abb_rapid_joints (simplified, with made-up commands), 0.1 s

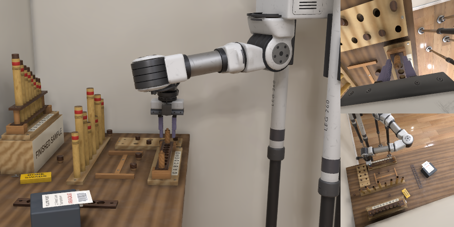R joints -11 85 102 128 102 83 -9, 461 -298 825, 0 -1 -100, -94 33 0, 31. Torso joints 654. Base. Camera 898 1299 1308, -26 -93 -24, -96 27 -1
MoveAbsJ [-11.1,84.8,102.2,128.0,102.0,83.3,-8.5], v10, fine, tool0;
g_MoveTo 31.1;
Set_torso [654.5];
Set_base [0.0,0.0,0.0];

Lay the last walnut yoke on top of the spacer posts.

MoveAbsJ [-11.2,85.6,100.8,128.6,100.6,83.9,-8.8], v60, fine, tool0;
Set_base [0.0,0.2,0.0];
